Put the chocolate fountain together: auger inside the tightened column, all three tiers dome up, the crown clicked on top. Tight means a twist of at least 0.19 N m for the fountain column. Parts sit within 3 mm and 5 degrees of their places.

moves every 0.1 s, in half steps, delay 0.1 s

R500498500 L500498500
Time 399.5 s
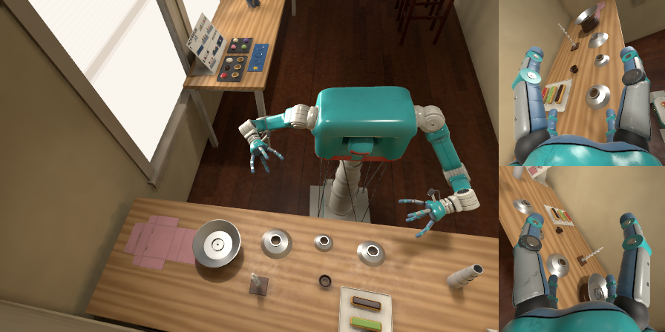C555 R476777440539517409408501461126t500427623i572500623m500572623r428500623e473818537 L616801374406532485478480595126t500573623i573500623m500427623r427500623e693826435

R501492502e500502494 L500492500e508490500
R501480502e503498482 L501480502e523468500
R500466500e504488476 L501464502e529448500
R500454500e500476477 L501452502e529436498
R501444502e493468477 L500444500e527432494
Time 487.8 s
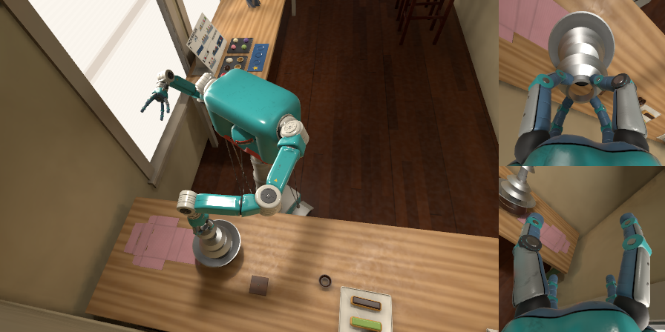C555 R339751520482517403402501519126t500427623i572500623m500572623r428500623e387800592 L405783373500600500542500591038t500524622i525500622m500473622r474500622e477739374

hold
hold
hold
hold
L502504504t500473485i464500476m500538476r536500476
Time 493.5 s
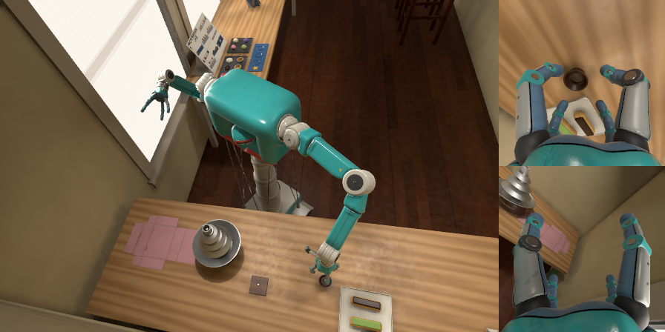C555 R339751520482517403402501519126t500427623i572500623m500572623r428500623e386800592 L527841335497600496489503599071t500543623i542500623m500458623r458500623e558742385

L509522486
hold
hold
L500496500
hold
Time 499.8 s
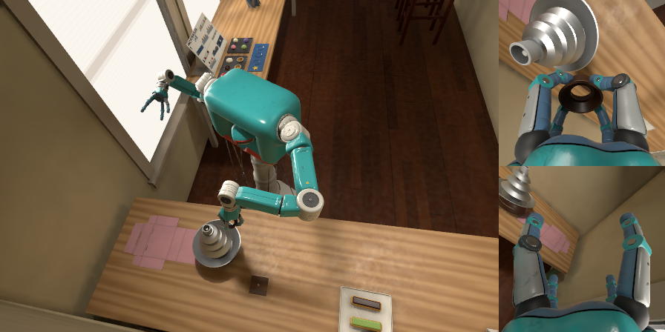C555 R339751520482517403402501519126t500427623i572500623m500572623r428500623e387800592 L430784376485598490532514594037t500524622i526500622m500473622r475500622e513741368

L402478497509510484500i460499472r540499471
L409484487509510484500i460499472r540499471
L429492482509508488500i460499472r540499471
L451498481506504492500i460498472r540499471
L477500487502502496500i460498472r540498471
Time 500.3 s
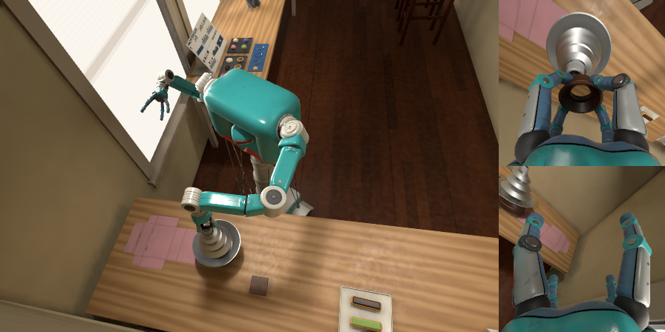C555 R339751520482517403402501519126t500427623i572500623m500572623r428500623e387800592 L407781374499600500541501591037t500524622i526500622m500473622r475500622e481738373

Li460498472r540498471
Li460498472r540498471
Li460498472r540498471
Li460498472r540498471
Li460498472r540498471
Lt500472484i460498473r540498471
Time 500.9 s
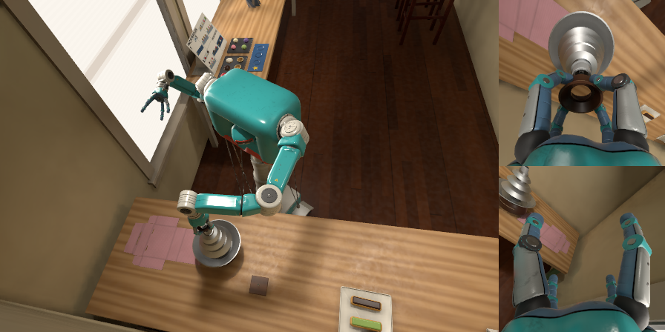C555 R339751520482517403402501519126t500427623i572500623m500572623r428500623e387800592 L405781373500600500541500591037t500524622i526500622m500473622r475500622e477738374

Li460498473r540498471
L500498502i460498473r540498471
L500502506496500500500i460498473r540498471
L500508508494500502500i460498473r540498471
L500512506i460498473r540498471
L502512502i460498472r540498471
L500512502i460498472r540498471
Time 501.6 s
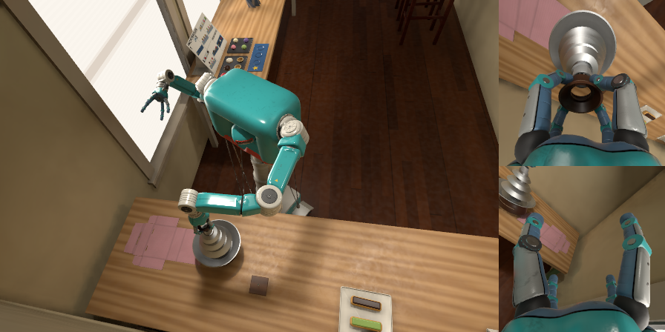C555 R339751520482517403402501519126t500427623i572500623m500572623r428500623e387800592 L405783374499600497541503591037t500524622i526500622m500473622r475500622e478739374

L500514502i460498473r540498471
L502514500i460498473r540498471
L502512500i460498473r540498471
L500512500i460498472r540498471
L500512502i460498472r540498471
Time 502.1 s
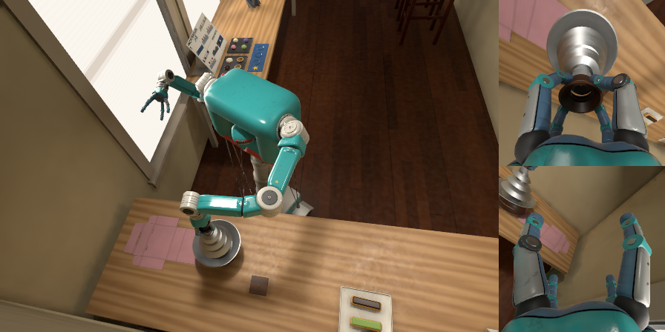C555 R339751520482517403402501519126t500427623i572500623m500572623r428500623e387800592 L405788374499600497541503591037t500524622i526500622m500473622r475500622e478741374

L500512500i461498473r540498471
L500512500i461497473r540498471
Li461497473r540497471
L500508500i461497473r540497471
Li461497473r540497471
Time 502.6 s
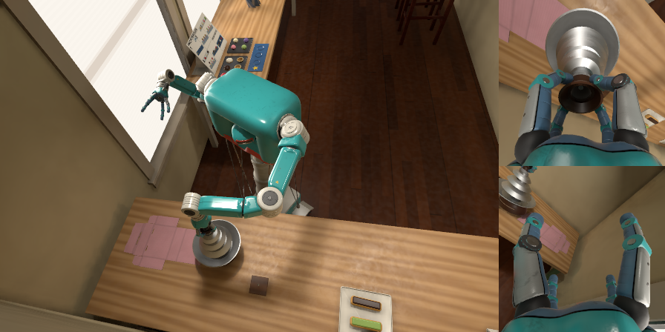C555 R339751520482517403402501519126t500427623i572500623m500572623r428500623e387800592 L405790374499600497542503591037t500524622i525500622m500473622r475500622e478743374

Li461497473r540497471
L500506500i461497473r540497471
L500498500i461497473r540497471
L500492500i461497473r540497471
L500492500i461497473r540497471
Li461497473m500542469r540497471
Li461497473r540497471
Li461497473r540497471
Li461497473r540497471
Li461497473r540497471
Lt500478489i468498481m500534479r533498480
L500494500t500492497i488499495m500513495r513499495
L500496502500498500500t500501500i501500500m500499500r499500500
L500498502t500502500i502500500m500498500r498500500
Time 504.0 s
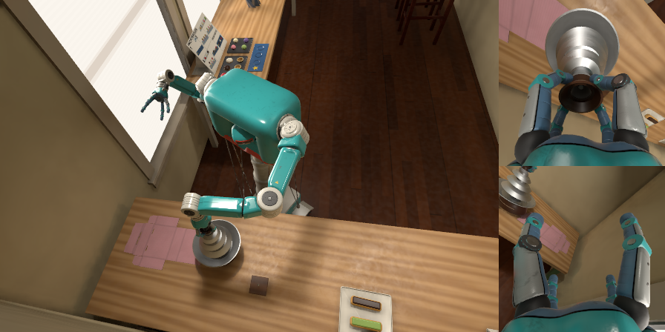C555 R339751520482517403402501519126t500427623i572500623m500572623r428500623e387800592 L405790374499600498541503591038t500524622i526500622m500473623r474500622e478742374

Lt500503500i503500500m500497500r497500500
Lt500504500i503500500m500497500r497500500
Lt500513500i512500500m500488500r487500500
Lt500521500i520500500m500481500r480500500
L502492500t500522500i521500500m500480500r478500500
